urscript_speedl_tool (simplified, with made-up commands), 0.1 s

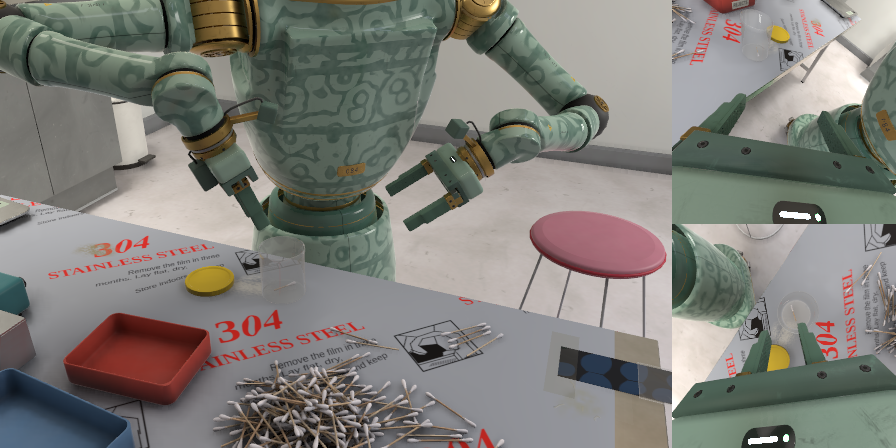R -119 385 767, 36 92 15, 43 -2 -90, 38. L 109 422 875, -84 53 -11, -19 -9 98, 101. Camera 1134, 0 46 89, 100 0 0

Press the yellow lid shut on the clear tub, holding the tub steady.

right: speedl(in_tool([-0.161, -0.086, -0.019, -0.24, 0.44, 0.43]), a=5)
right: rq_move(97)
left: speedl(in_tool([0.130, -0.128, 0.141, 0.08, 0.21, 0.04]), a=5)
left: rq_move(21)
